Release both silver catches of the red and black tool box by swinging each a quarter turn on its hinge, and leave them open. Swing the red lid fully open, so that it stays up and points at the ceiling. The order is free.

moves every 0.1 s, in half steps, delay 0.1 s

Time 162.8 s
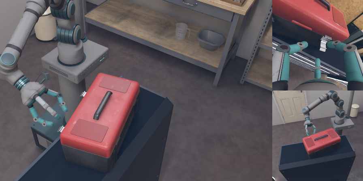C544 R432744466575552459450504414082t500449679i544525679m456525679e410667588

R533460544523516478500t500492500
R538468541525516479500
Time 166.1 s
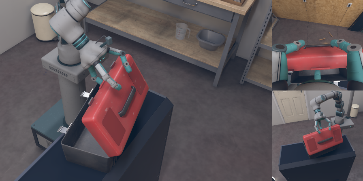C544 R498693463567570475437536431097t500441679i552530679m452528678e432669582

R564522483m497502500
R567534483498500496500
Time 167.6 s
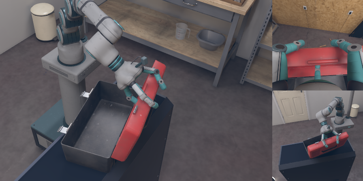C544 R529706455574562473441540429100t500441679i552530678m449529678e442676573

R500472500
R487458505t500494500i505504501m495503501
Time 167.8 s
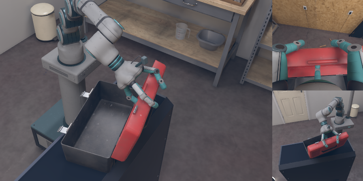C544 R529704455574562473441540429101t500439679i551531678m448530678e443676573

R464456513i505502500
R438458519t500492500i508503500m493504500
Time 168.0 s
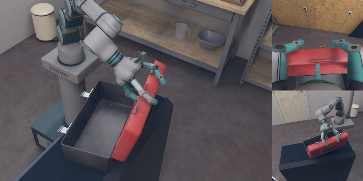C544 R525699456574562473441540430109t500436679i555533679m445532679e441675574

R419462526t500494500i506502500
R409466530t500490500i509505500m491505500
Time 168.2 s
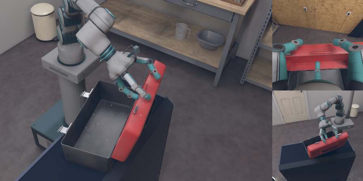C544 R517695458574561473441540430117t500431679i559534679m441534679e437671578

R404466531i507504500m493504500
R406468531t500491500i509505500m491505500
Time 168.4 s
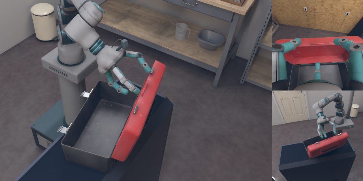C544 R506691462574561472441540430128t500426679i564537679m436537679e432668583

R411472529t500493500i507504500m493504500
R423478524t500490500i509505500m491505500
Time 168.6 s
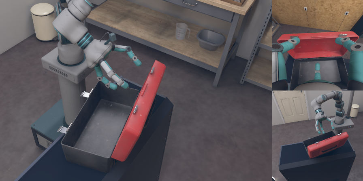C544 R496688465574561472441540430138t500421679i568540679m432539679e428665587

R440486518m493504500
R465492511t500495500
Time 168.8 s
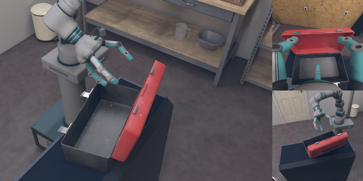C544 R489686467574561472441540430150t500415679i573542679m427542679e426664590

R485498505
hold
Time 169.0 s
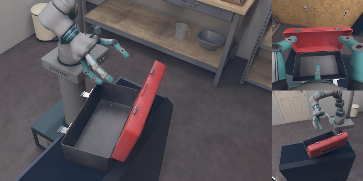C544 R487686468574561473441540430153t500414679i574543679m425543679e425664590

R500500500
hold
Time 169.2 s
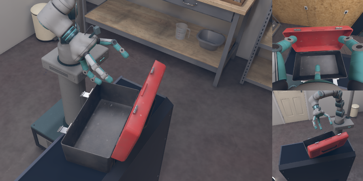C544 R487686468574561473441540430153t500414679i574543679m425543679e425664590

hold
hold
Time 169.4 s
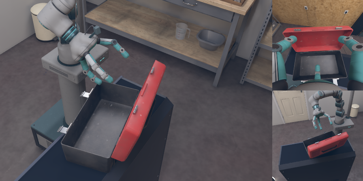C544 R487686468574561473441540430153t500414679i574543679m425543679e425664590

hold
hold
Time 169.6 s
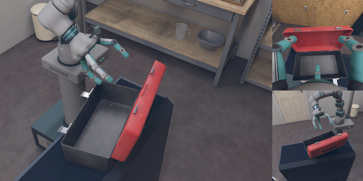C544 R487686468574561473441540430153t500414679i574543679m425543679e425664590

hold
hold
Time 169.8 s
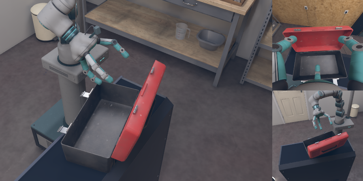C544 R487686468574561473441540430153t500414679i574543679m425543679e425664590

done
